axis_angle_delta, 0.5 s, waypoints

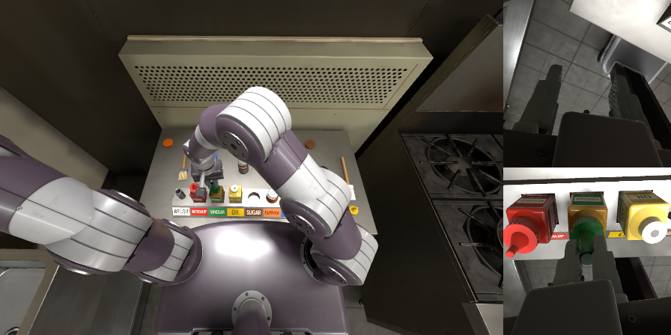R 310 144 1038, 0 0 -100, 14 -99 0, 14. L 168 456 1073, 0 -1 -100, 26 -97 1, 49. Base. Head 0 60. Camera 7 3 1686, 50 0 -87, 0 -100 0

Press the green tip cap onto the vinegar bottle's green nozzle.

right position: -0.1 0.0 -0.8; rotation: -0.98 0.11 -0.14 0.1; gripper: 0.0
left position: -0.1 0.0 0.0
base: 0.0 0.0 0.0
